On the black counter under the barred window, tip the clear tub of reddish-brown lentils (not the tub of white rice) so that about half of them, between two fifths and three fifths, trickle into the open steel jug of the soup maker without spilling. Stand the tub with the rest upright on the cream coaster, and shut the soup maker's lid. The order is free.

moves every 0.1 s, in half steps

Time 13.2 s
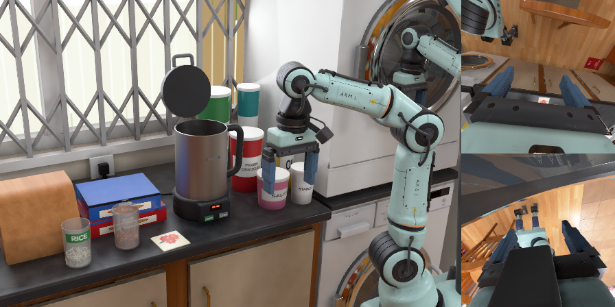C521 R636627660500600500588500548094e673599602 L536627528500600500412500452094e604596541

hold
L498500502
L491504507500500502500
L477508514501500506500
L459514526500498512500e492500511
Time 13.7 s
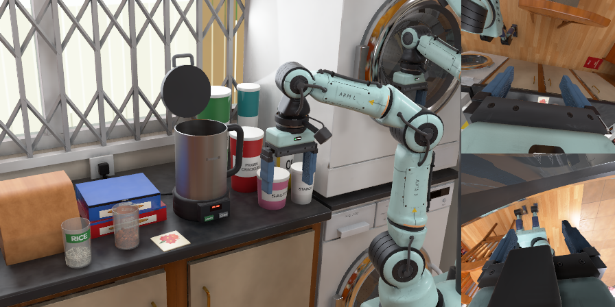C521 R636627660500600500588500548094e673599602 L535627529499600500412499452094e604596541

L443520539501496516500e487500518
L426526553503496521500e482500523
L412532566504494525500e478502523
L398538578507494530500e474502524
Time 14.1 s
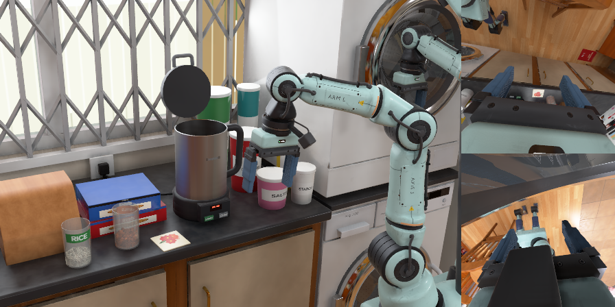C521 R636627660500600500588500548094e673599602 L523631537488599501414490450094e601596544

L387542591513490533500e471504528
L381546604519488534500e467504529
L380550614525484535500e465506529
L378550622531480536500e463506526
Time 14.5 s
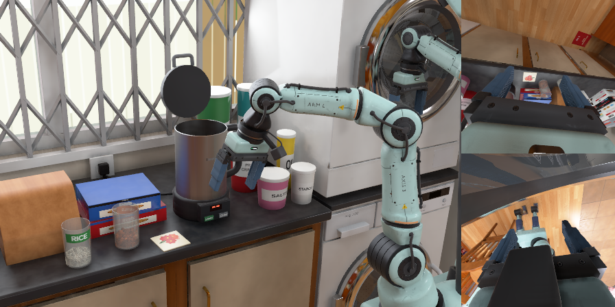C521 R636627660500600500588500548094e673599602 L503639554469595508421479443094e595597549

L382552624536478537500e461508526
L386550625543474536500e462510524
L395548620547470532500e460510520
L402542611552464529500e459510515
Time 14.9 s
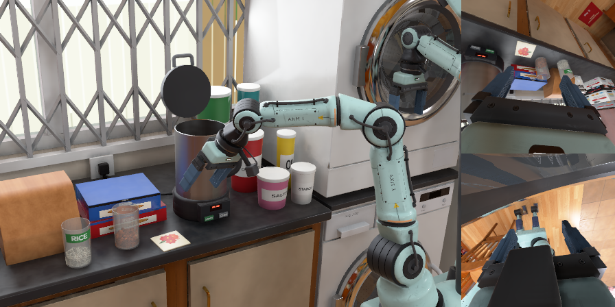C521 R636627660500600500588500548094e673599602 L485647573451585521433479429094e588599553

L410536599554462527500e460510511
L421532586557460526500e462512508
L430526569559458522500e463512504
L440520553558456520500
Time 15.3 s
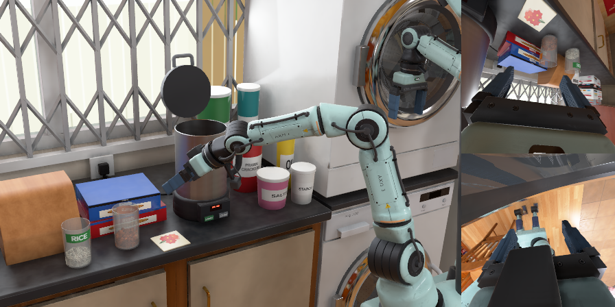C521 R636627660500600500588500548094e673599602 L470654590433567532453495412094e581601555

L449514536556454517500
L458512523552456515500
L466508510550458515500
L474506500545460512500
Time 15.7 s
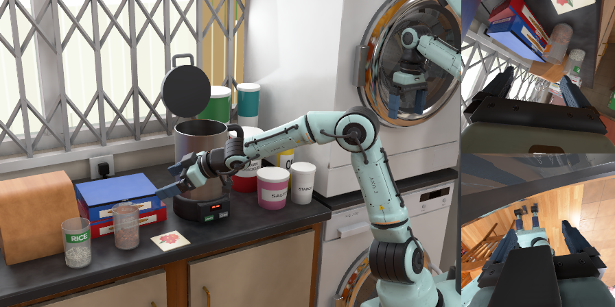C521 R636627660500600500588500548094e673599602 L462656596419549531477522405094e575602555

L481504493539464511500
L486502489533468510500
L490502488527474507500
L494502487521480506500
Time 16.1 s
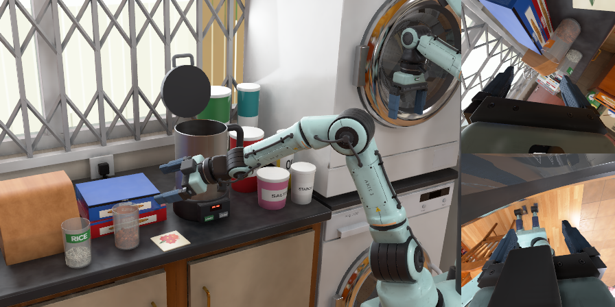C521 R636627660500600500588500548094e673599602 L458657595410537522497545411094e572603553

L498502489515486505500
L499502494510490504500
hold
hold
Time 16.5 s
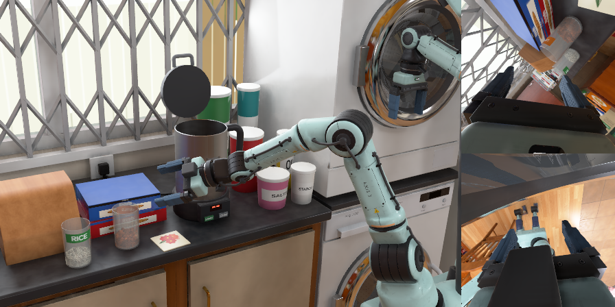C521 R636627660500600500588500548094e673599602 L458657594407533518502551414094e571604552

hold
hold
hold
L498498500506500499500
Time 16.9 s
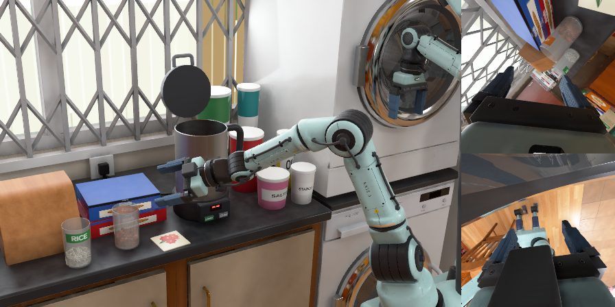C521 R636627660500600500588500548094e673599602 L458657594407533518502552414094e571604552

L496498497516498499500e492500485
L495498495529494497500
L493500495539490494500
L490500496552488492500e470512446
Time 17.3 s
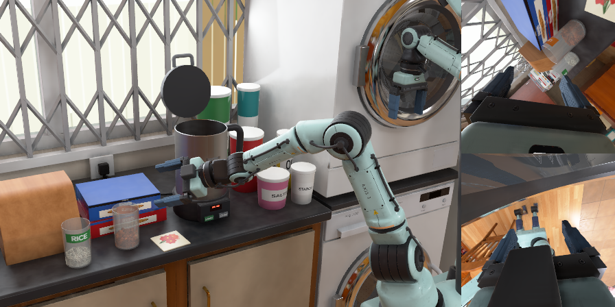C521 R636627660500600500588500548094e673599602 L457657593407532520505563423094e569604548

L489500494564486491500e462518435
L487504492575484488500e456524426
L487508494584482486500e447534416
L485514493592480485500e442544413
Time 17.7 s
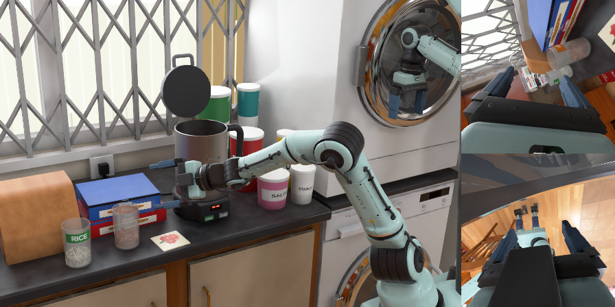C521 R636627660500600500588500548094e673599602 L455658592407529524517588456094e562608536

L483518493596478482500e437556414
L483524493601476478500e435568416
L485530493603476477500e434578420
L485536495606476475500e435588428
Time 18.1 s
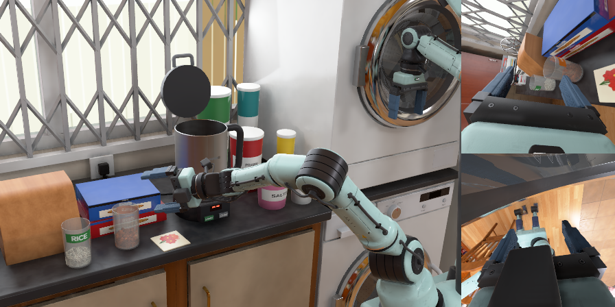C521 R636627660500600500588500548094e673599602 L452661591407525527530594516094e551619521

L486540498604476475500e438594437
L488544498602474474500e442600446
L490546498595476475500e446600457
L494550499589476476500e453598466
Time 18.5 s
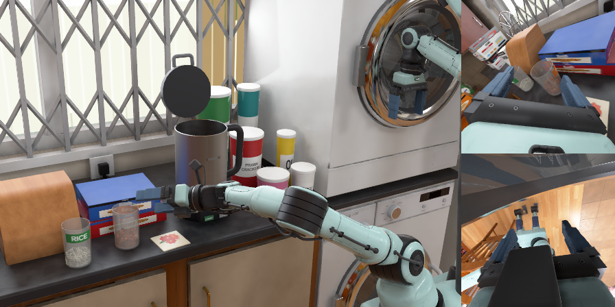C521 R636627660500600500588500548094e673599602 L450669590407523528536561571094e540635511

L496548501581478477500
L498546502571480477500
L498542502560482482500
L500534502549486484500e481560493
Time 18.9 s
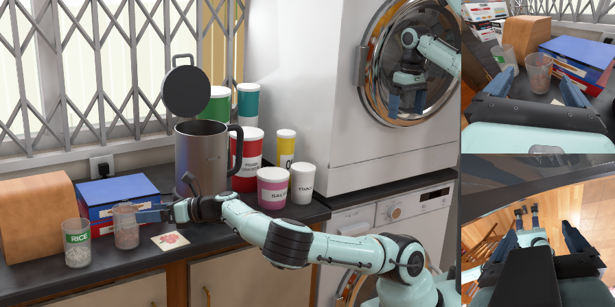C521 R636627660500600500588500548094e673599602 L449676590406523526532523592094e534651507

L500528502537490488500e486544498
L500518502524494492500
hold
L500504500504498499500
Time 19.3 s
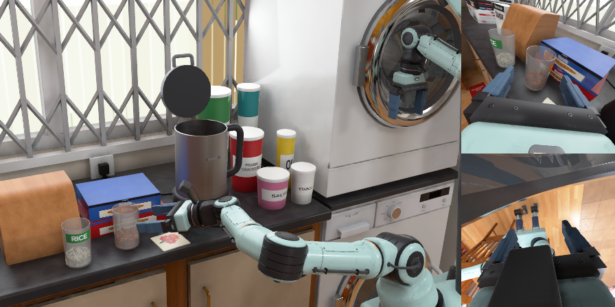C521 R636627660500600500588500548094e673599602 L449680591407524526527500596094e532657507

L500500500
hold
hold
L487504504499500504500
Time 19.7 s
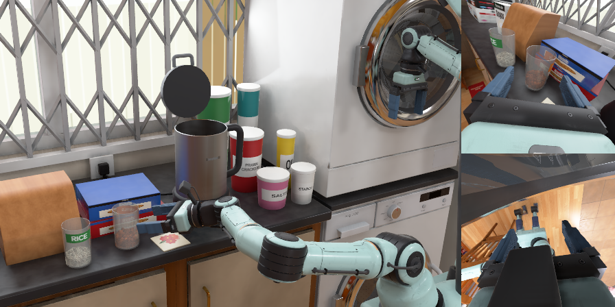C521 R636627660500600500588500548094e673599602 L449681591406524525526500597094e532657507

L470510507503500509500
L445520515504500515500
L425526522507500521500
L419528525505500519500
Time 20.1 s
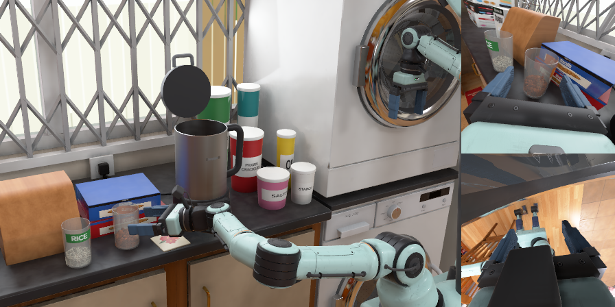C521 R636627660500600500588500548094e673599602 L441683593405517526526500597094e529664511

L423524524504500513500
L440516518
L458510511499500504500
hold
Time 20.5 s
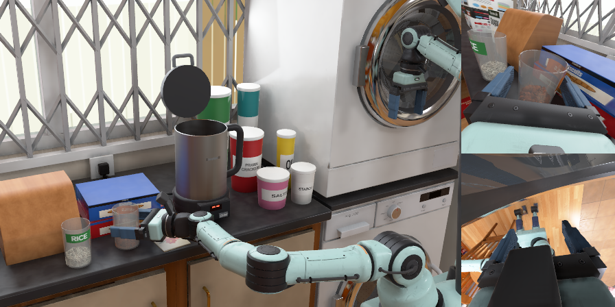C521 R636627660500600500588500548094e673599602 L430686596404511526526500597094e525672518

hold
L498500502
L500500502500500500466
hold
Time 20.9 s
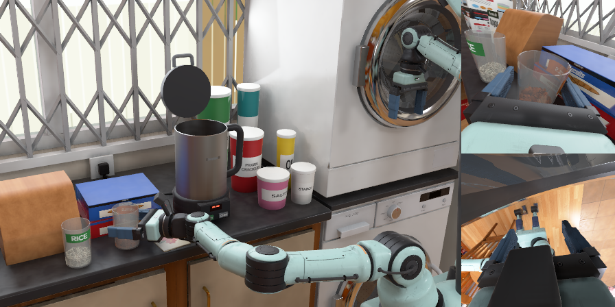C521 R636627660500600500588500548094e673599602 L428687597404510526526500597082e525672519

L500500500
hold
hold
hold
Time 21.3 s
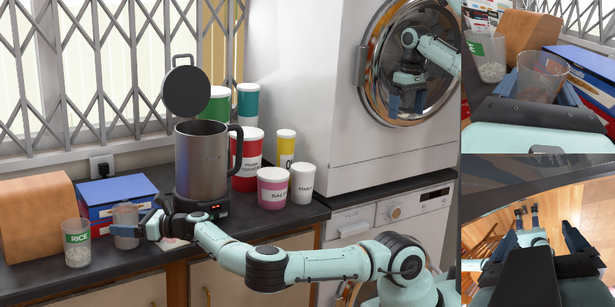C521 R636627660500600500588500548094e673599602 L428687597404510526526500597073e525672519

R500496500e505496505 L500494500
R500482500e520486515 L498480502e500478500
R500462502e530470525 L497460504e498458502
R499444504e533456534 L497442506502500500500e498440502
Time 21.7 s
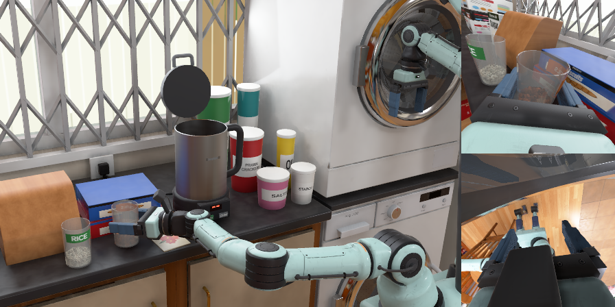C521 R636625660500600500588500548094e676597604 L428685597404510526526500597073e525669519

R497434506e531448536 L499432506e496432501
R497436504e533446534 L499434504e496432499
R500440502e535446532 L498440500e496436497
R500450500e539446531 L500450498e495444495
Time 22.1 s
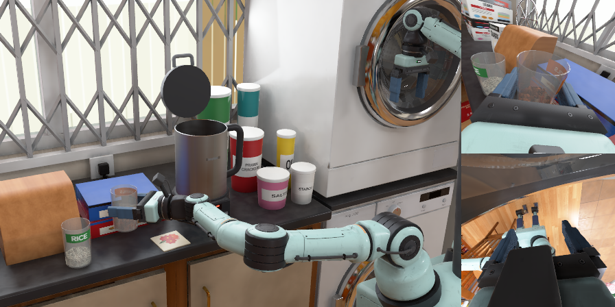C521 R636613660500600500588500548094e681588611 L428672597404510526526499597073e524657519

R502464498e546448530 L503468496e495454493
R501484496 L503488494498500500500e497476493
Le499492496
hold
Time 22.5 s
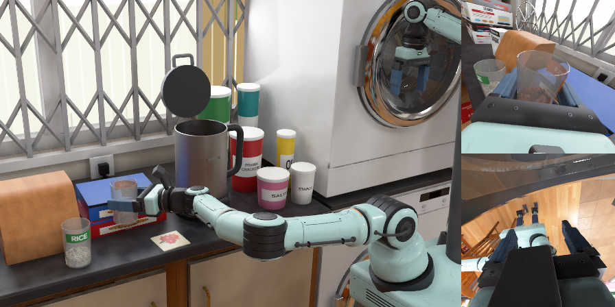C521 R636609661500600500588500548094e687581615 L428669598404511526526500597073e524652518

hold
R503496496
hold
L499496506498502500500
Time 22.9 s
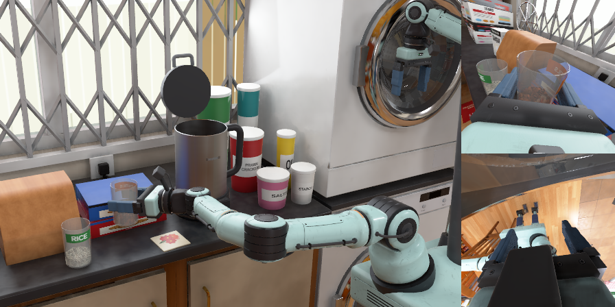C521 R636609660500600500588500548094e687581614 L428668597404510526526500597073e524652518

L503488505494504499500
L509476508488508498500
L515458517478514496500
L520444526470518495500
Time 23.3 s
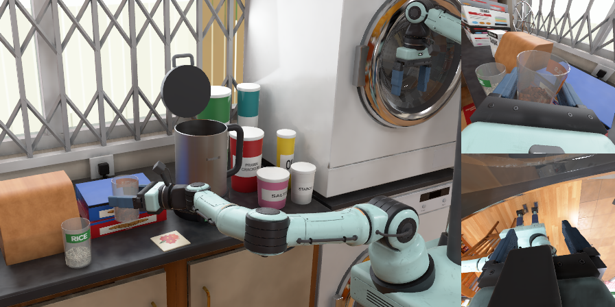C521 R636609660500600500588500548094e687581614 L430665598405513529530506595073e525646518

L526434529464522494500
L528430529461524493500
L528430529461524493500
L526430529461524493500
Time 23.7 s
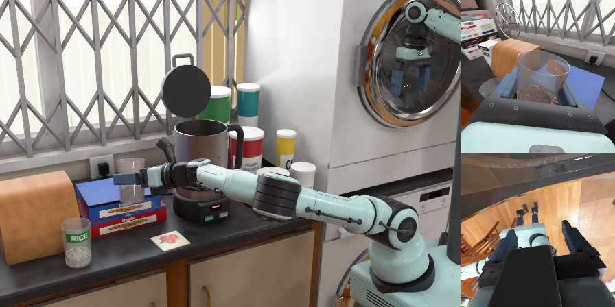C521 R636609660500600500588500548094e687581614 L433655602410522537542523588073e530625521

L526430529461524493500
L526432529461524493500
L524434524466520494500
L521438520472516495500e551428559
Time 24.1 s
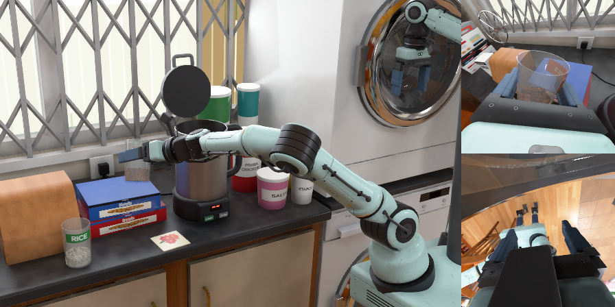C521 R636609660500600500588500548094e687581614 L438643608418537543556542571073e540604533

L519442517474516498500e533460532
L525446520470518495500e513486508
L534448526464522494500
L549452533461524493500
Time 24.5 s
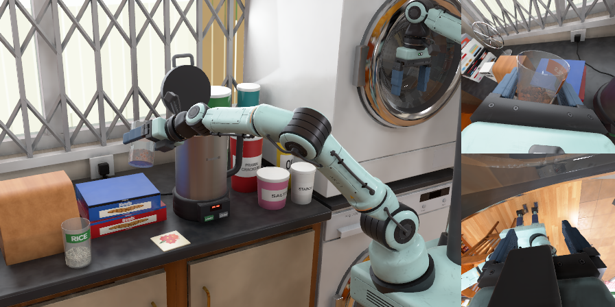C521 R636609660500600500588500548094e687581614 L442633611423546543563552557073e544599537

L559458534461526493500
L567464536461526493500
L571470534461526493500
L575474535461524493500
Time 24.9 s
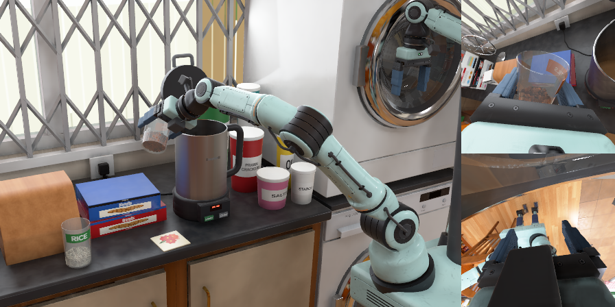C521 R636609660500600500588500548094e687581614 L452627616430558542572559537073e545598538

L575474535461524493500
L575476535461522493500
L571478536458522495500
L561482535458518499500
